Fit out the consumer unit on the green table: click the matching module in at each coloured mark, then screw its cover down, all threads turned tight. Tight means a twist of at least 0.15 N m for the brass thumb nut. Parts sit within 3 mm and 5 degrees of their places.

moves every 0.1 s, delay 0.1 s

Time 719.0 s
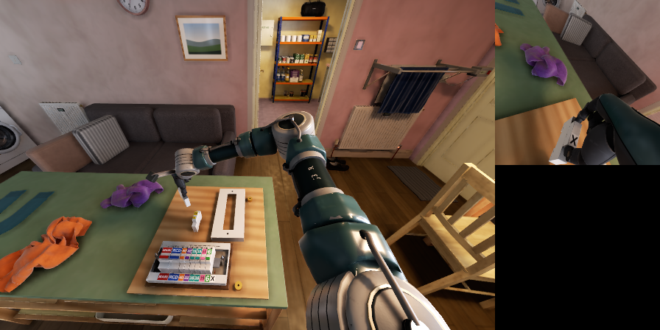C539 R433626364494600494436501577022t515520624i517572626m506544565r490541558l479540553e529551340

R519499472500464500500m500501498r499501498l500501499e530499498
R519500471500464500500e528501497
R519500472500465500500e524505497
R520500472500465500500t503523494m500501500r500502499l500501499e522510497
R520501472500465500500e520513497
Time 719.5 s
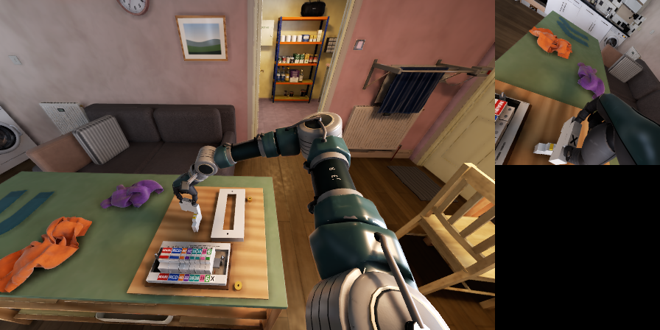C539 R443626350498600491403500526023t515520624i517572626m506545563r490542556l478541551e544551339

R519500471500464500500
R519501471500464500500
R519500471500464500500
R519500471500464500500
R519500471500464499500e499506501
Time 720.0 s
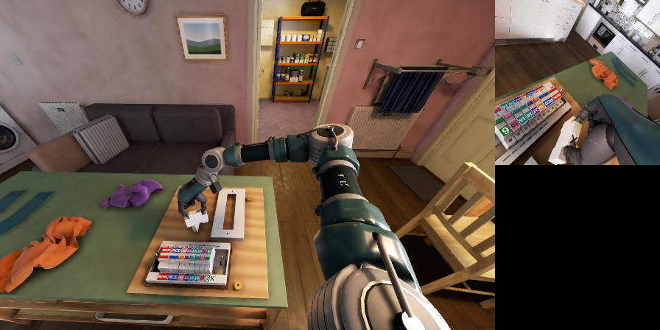C539 R453625337501600492407499465023t516520624i517572626m506545563r490543556l478542551e551557338

R519500471500464499500e496503501
R519500471500465499500e493502502
R520501471500465500500
R520502472500464500500
R519504472500464499500
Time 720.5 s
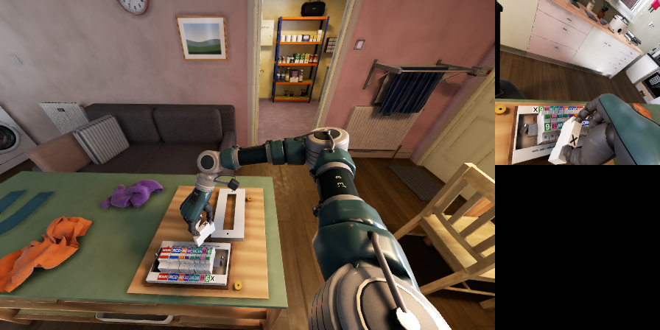C539 R463626323505600495445498417023t516520624i517572626m506545563r490543556l478542551e550560338

R518509472500465499500
R516514475500467499500e484504503
R512522481500476500500e487507502
R508528488500487500500e491509501
R505529493500495499500
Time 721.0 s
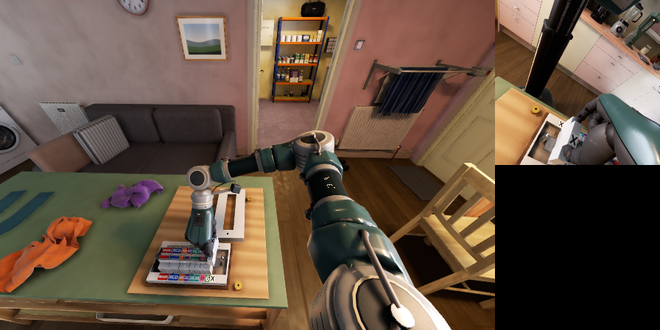C539 R471634312506600498494499400023t516520624i517572626m506545563r490543556l478542551e544563340

R503523497
R500513498
hold
hold
hold
hold
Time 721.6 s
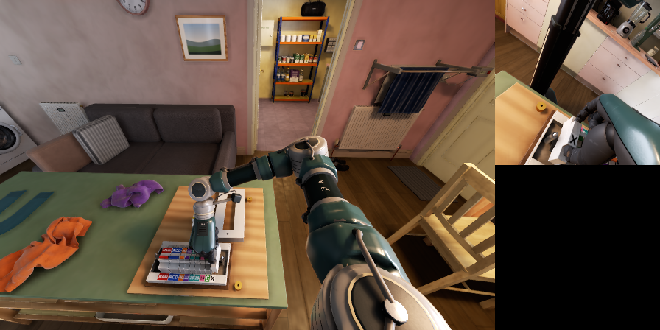C539 R472641311507600498497498400023t516520624i517572626m506545563r490543556l478542551e541567340

hold
R500499500
hold
hold
R499499499
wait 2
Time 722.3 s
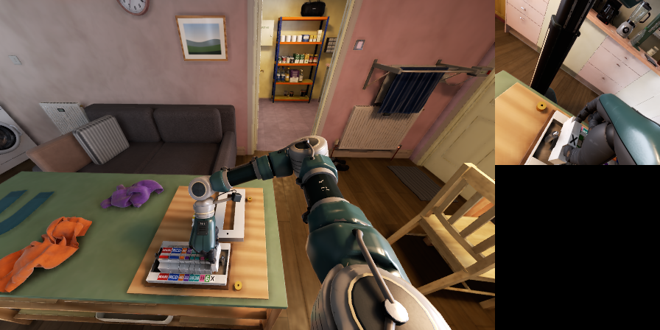C539 R472641311507600498497498400023t516520624i517572626m506545563r490543556l478542551e541567340

R498502499500501501500
R495504499500502501500
R496508499
R498510499
R500512499t503523494i501477493
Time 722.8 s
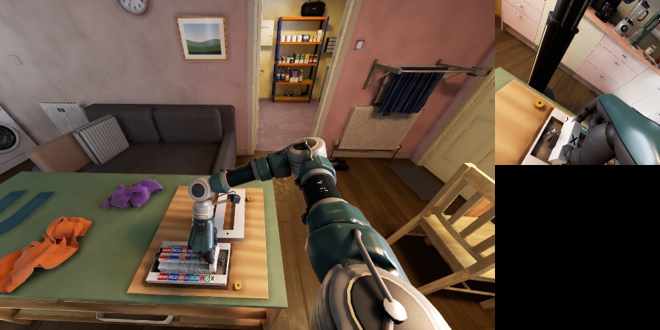C539 R471644312506600498495498400023t516520624i517572626m506545563r490543556l478542551e541568340

R499511499500500501500
R499510498
R499509498
R500510498
R501511498
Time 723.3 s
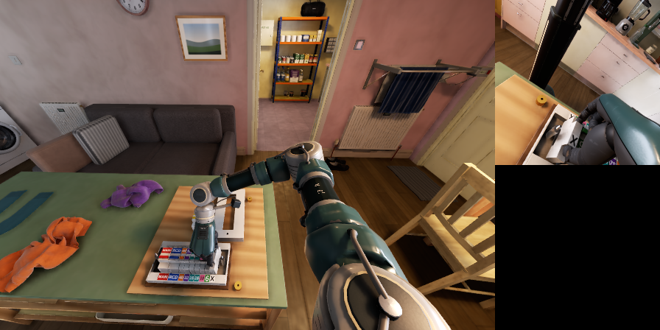C539 R470649312506600497495498400024t517520624i514571625m506545563r490543556l478542551e539571340

R502513497
R502515497t500526494
R503517497
R503519497
R503520497
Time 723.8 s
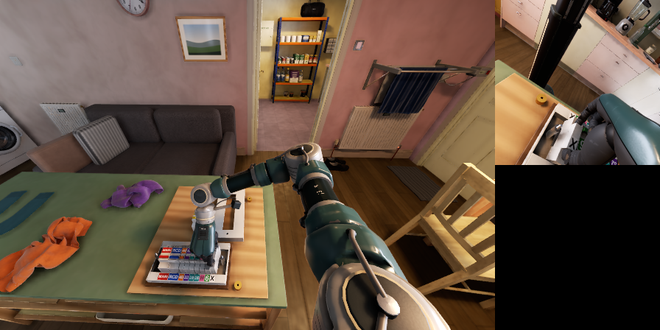C539 R470650312505600497495497400026t516515624i515567623m506545563r490543556l478542551e539572340

R503518497e496503500
R503513499e498501500
R501506499
R500497501
R499493501
